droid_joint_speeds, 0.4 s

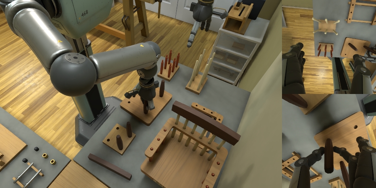R joints 91 25 -111 109 -70 -6 22, 445 -90 101, 0 1 -100, -88 48 0, 17, tips 0 -18 144, 23 77 145, 0 16 146, -23 81 144. L joints 131 37 -127 109 -70 26 -114, 513 226 317, 0 0 -100, 0 -100 0, 126, tips 0 76 145, 23 -74 147, 0 -74 147, -23 -74 147. Torso joints 812. Base. Camera 694 -522 823, -33 52 -79, 84 54 0

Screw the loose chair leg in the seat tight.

[-0.03, 0.00, 0.04, -0.02, -0.04, -0.01, 1.96, 0.98, 0.000, 0.000, 0.000, 0.000, 0.000, 0.000, 0.000, 0.000, 0.000, 0.000, 0.000, 0.000, 0.00, 0.00, 0.00, 0.00, 0.00, 0.00, 0.00, 0.00, 0.000, 0.000, 0.000, 0.000, 0.000, 0.000, 0.000, 0.000, 0.000, 0.000, 0.000, 0.000, 0.000, 0.000, 0.000, 0.000]
